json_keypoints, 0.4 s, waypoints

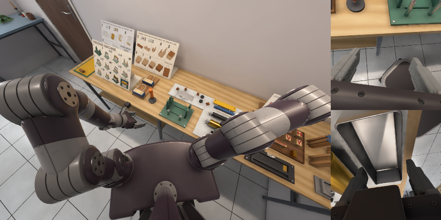R 172 -367 31, 23 34 -91, -82 57 1, 76. L 325 110 131, 36 -50 -79, -80 -60 1, 94. Base. Camera 7 -11 746, 50 -7 -86, -15 -99 0
{"right": {"points": [143.9, -407.9, 139.8, 211.3, -394.1, 30.3, 132.6, -339.1, 31.0]}, "left": {"points": [281.6, 169.0, 225.9, 279.7, 75.3, 131.8, 370.8, 143.9, 130.7]}, "base": [0.0, 0.0, 0.000]}

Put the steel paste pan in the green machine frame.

{"right": {"points": [144.0, -407.5, 139.8, 195.1, -382.5, 30.5, 149.2, -350.4, 30.7]}, "left": {"points": [281.5, 169.1, 225.7, 279.6, 75.3, 131.6, 370.7, 143.9, 130.6]}, "base": [0.1, 0.1, 0.001]}
